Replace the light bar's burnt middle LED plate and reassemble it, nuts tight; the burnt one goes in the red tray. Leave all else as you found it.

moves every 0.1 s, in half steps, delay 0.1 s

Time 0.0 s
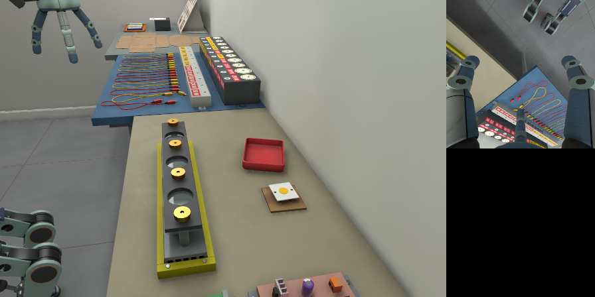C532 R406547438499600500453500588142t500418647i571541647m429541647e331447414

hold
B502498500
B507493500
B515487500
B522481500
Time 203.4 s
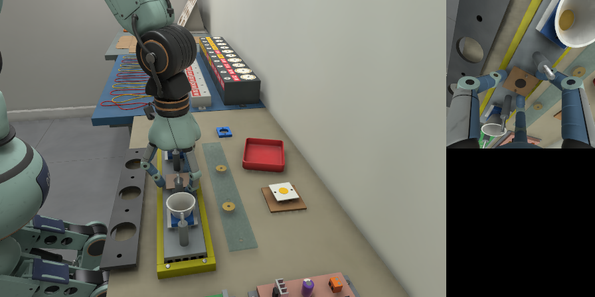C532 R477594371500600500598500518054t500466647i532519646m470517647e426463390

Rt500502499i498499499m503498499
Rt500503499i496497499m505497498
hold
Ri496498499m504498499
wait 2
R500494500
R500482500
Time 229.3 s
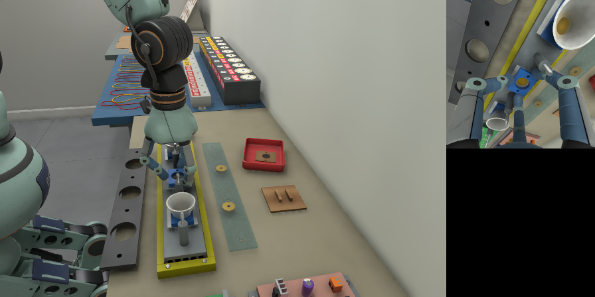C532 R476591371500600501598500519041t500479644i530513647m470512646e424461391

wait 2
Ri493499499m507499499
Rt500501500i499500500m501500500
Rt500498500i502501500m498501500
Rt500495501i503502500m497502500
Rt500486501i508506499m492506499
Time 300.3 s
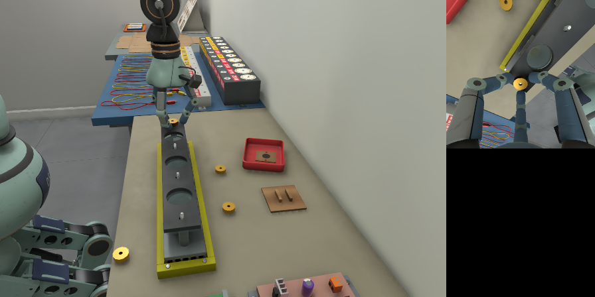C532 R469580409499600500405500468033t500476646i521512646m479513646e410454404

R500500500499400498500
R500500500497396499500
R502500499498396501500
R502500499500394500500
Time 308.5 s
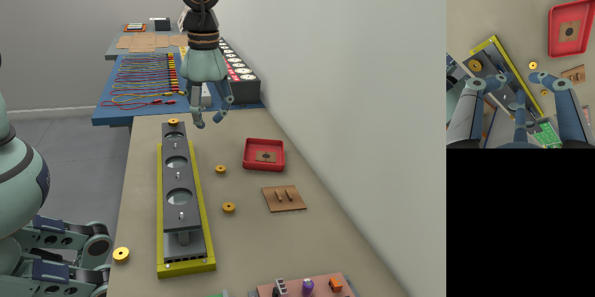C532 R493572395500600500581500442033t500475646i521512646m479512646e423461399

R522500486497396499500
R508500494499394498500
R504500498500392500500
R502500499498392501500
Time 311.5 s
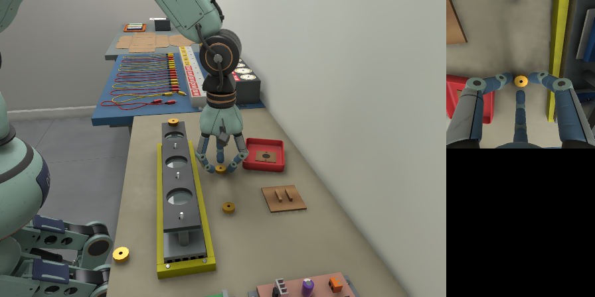C532 R498600392500600500411500545033t500475646i521512646m479512646e439474398

R500510500
hold
hold
Rt500504500i496497500m504498500
hold
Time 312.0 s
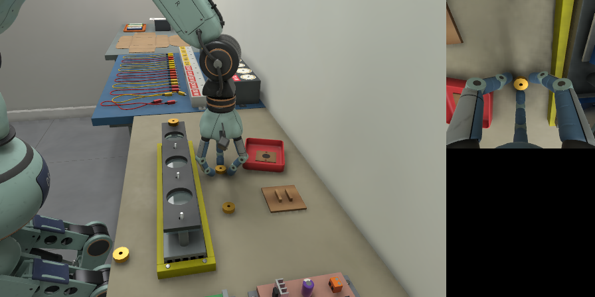C532 R498602392500600500411500545033t500475646i521512646m479512646e439475398

Rt500504500i496497500m504498500
Rt500504500i496497500m504498500
Rt500504500i496498500m504498500
Rt500504500i496498500m504498500
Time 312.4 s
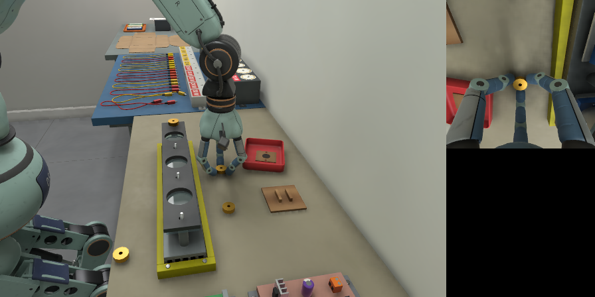C532 R498601392500600500411500545022t500481647i516509647m483510647e439475398

Rt500502499i496498498m504498498
Rt500507496i490494494m510494494
Rt500511494i484491491m515491491
Rt500512494i484491491m515491491
hold
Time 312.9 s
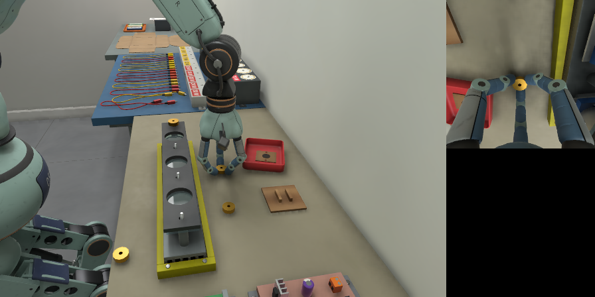C532 R498602392500600500411500545019t500482646i514508646m485509646e439475398

Ri486491492
hold
hold
hold
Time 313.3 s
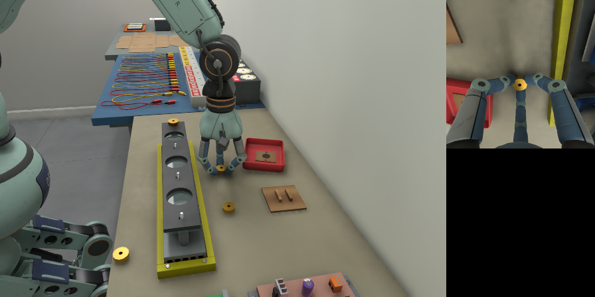C532 R498602392500600500411500545019t500482646i514508646m485509646e439475398

hold
R500486500
R500470500
R500446500
R496426500500502500500m513490493
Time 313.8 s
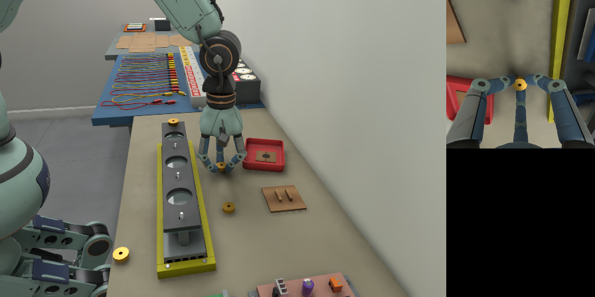C532 R498599392500600500411500545019t500482646i514508646m485509646e438473398

R484414495
R467412488501504502500
R443424480
R422440475
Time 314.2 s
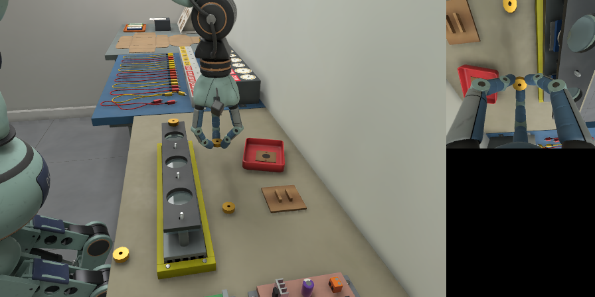C532 R493579390500600500412500547019t500482646i514508646m485508646e423461398

R419464474
R429488476
R453500483
R470500490
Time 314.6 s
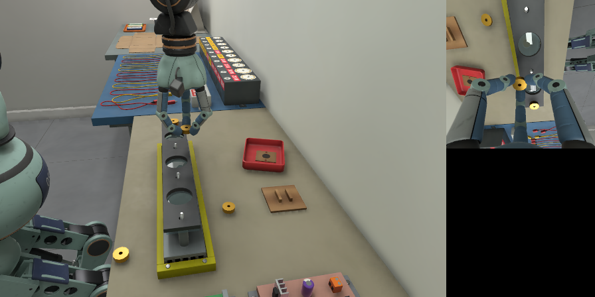C532 R477572385500600500412500547019t500482646i514508646m485508646e410454398

R487500496
R496500497
hold
hold
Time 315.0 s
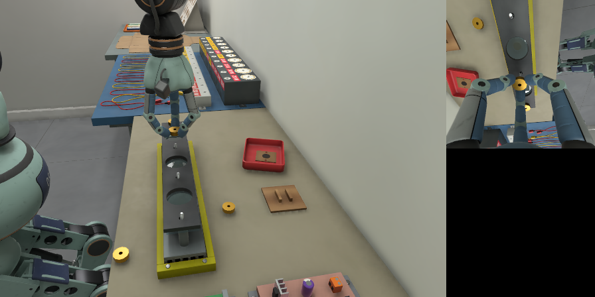C532 R474572384500600500412500547019t500482646i514508646m485508646e409454398

hold
R497512499
R497524499
R497528499
R500526500499500498500
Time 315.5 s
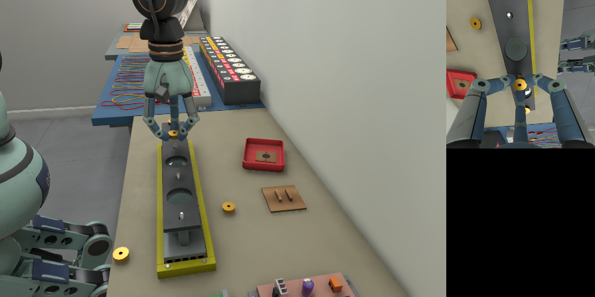C532 R474576384499600500412499547019t500482646i514508646m485508646e412455397

R500518500
R500510500
R500506500
hold
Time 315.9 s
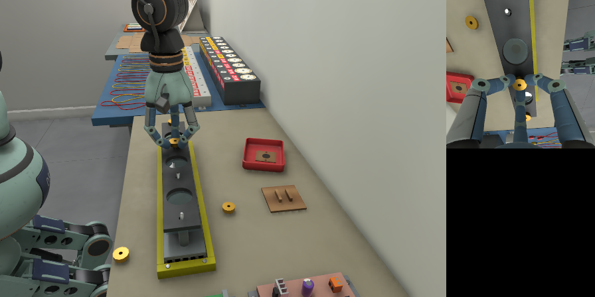C532 R474579384500600500412500547019t500482646i514508646m485508646e413455397

Ri487490492m514490492
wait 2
R500502500500546500500
R500502500500592500500
R500502500502610499500
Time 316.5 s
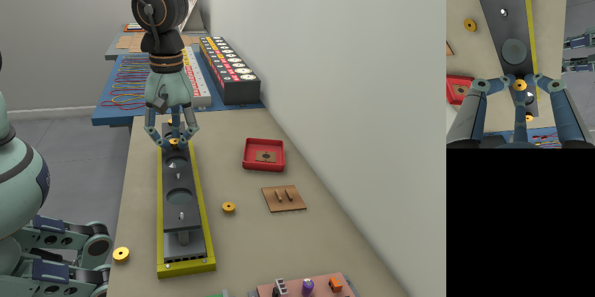C532 R474579384500600500425501566019t500482646i514508646m485508646e413455397

R500502500502614499500
R500502500503614501500
R500502500501612502500
R500502500501612502500
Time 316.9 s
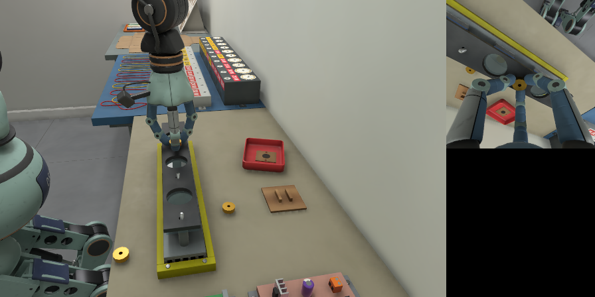C532 R474579384500600500498500600019t500482646i514508646m485508646e413455397

R500502500500614500500
R502502499502612499500
R502502499502612499500
R501502497500614500500
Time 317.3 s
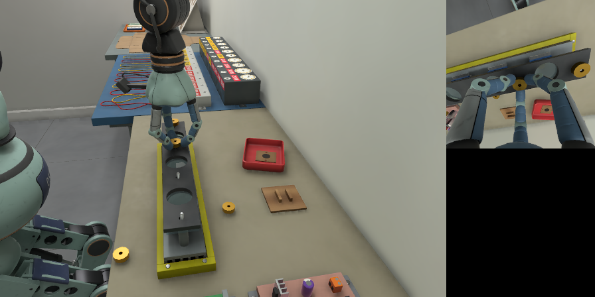C532 R475579384500600500573500568019t500482646i514508646m485509646e414455397

R499502498501612502500
R499502498502614499500
R499502498502614499500
R499502498502610499500
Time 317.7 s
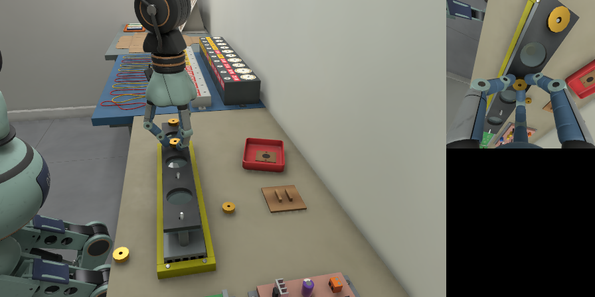C532 R475579384500600500600500501019t500482646i515508646m485509646e414456397

R499502498503612501500
R499502498501612502500
R499502498500612500500
R499502498500612500500
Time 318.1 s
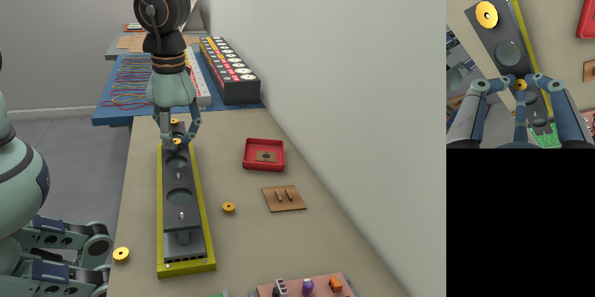C532 R475579384500600500560500420019t500482646i515507646m486509646e414456397

R499502498502612499500
R499502498502614499500i486492492m512489492
R499502498500612500500
R500502500500610500500
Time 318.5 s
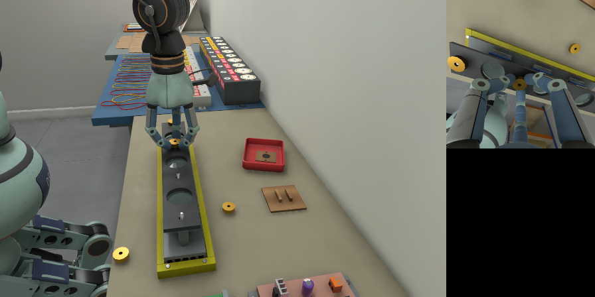C532 R475579384500600501481501402019t500481646i515507646m485508646e414456397

R500502500500612500500
R498502501500612500500
R498502501500612500500t500510496i490493495m510492495
R500502500502610499500t500503499i497498499m503497499
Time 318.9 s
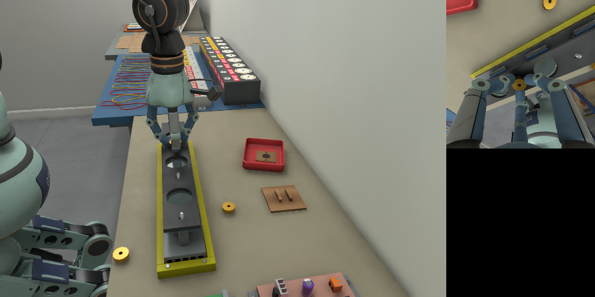C532 R474579384500600500414500449019t500481646i514508646m485508646e414455397

R500502500502602499500t500499500i501501500m499501500
R500502500500564500500t500497500i503502500m497501500
Rt500496500i504502500m497502500
R500502500500504500500m497501500
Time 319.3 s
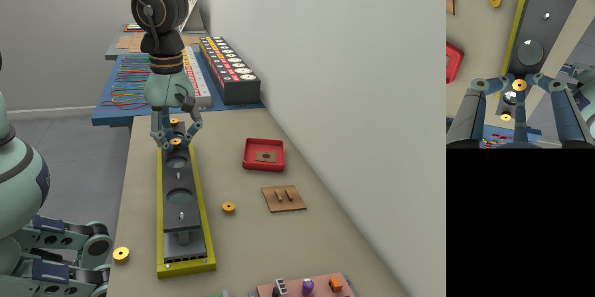C532 R474580384500600500400500506024t500479646i516509646m483510646e414455397

Rt500499500i502501500
Ri502502500m498501500
Rt500499500i502502500m498502500
R500500500500492500500
